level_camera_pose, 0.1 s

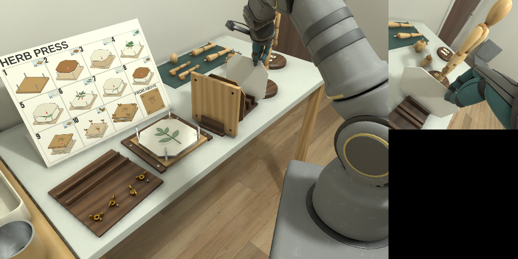R 181 428 880, -14 98 11, 62 0 79, 0, tips 13 34 104, 17 43 105, 4 44 105. Base. Camera 586, -2 61 79, 100 2 0
R545607470486598511562500579000t500500500i500500500m500500500 B500500500

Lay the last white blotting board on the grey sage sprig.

R544600469484598513564500577000t502514495i500490495m500496498
